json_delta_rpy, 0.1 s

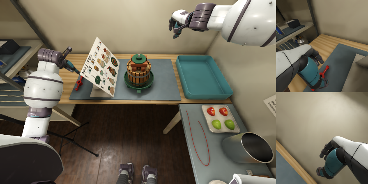R 829 -144 401, 46 0 -89, 84 33 44, 38, tips 22 29 153, 30 87 155, 5 87 155. L 651 541 167, 22 -24 -95, -49 -87 10, 58, tips 21 -19 153, 30 -97 154, 6 -98 155. Base. Head 6 56. Camera 129 8 733, 56 6 -83, 11 -99 0

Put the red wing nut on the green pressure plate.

{"left": {"position": {"x": -0.9, "y": 8.3, "z": -16.7}, "rotation": {"roll": -0.5, "pitch": -0.8, "yaw": 4.3}}}
